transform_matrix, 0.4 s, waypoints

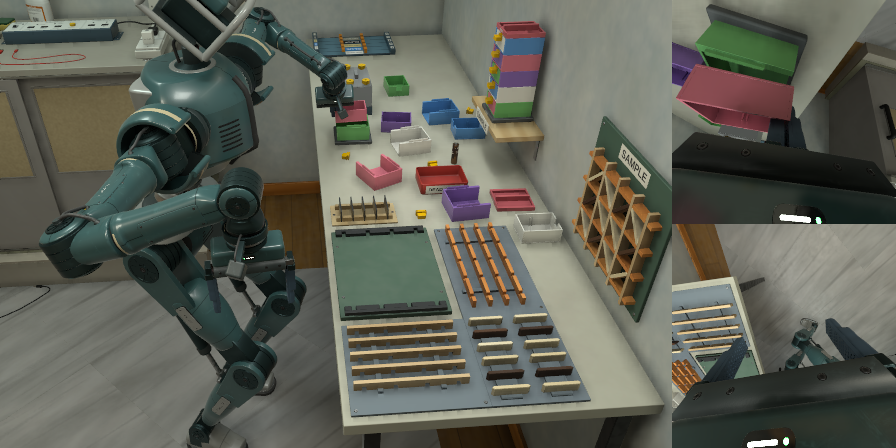R 343 -488 246, 0 0 -100, -90 -43 -1, 110. L 207 523 89, -14 55 -82, -95 -30 -5, 2. Base. Camera 684 -1199 960, -22 78 -59, 97 26 -1
right matrix: 0.428 -0.904 0.005 0.343 -0.904 -0.428 0.004 -0.488 -0.001 -0.006 -1.000 0.246; gripper: 0.110
left matrix: 0.276 -0.951 -0.137 0.207 -0.774 -0.305 0.555 0.523 -0.569 -0.047 -0.821 0.089; gripper: 0.002
base: 0.000 0.000 0.000

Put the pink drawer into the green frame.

left matrix: 0.276 -0.951 -0.136 0.206 -0.774 -0.304 0.555 0.525 -0.569 -0.048 -0.821 0.080; gripper: 0.000
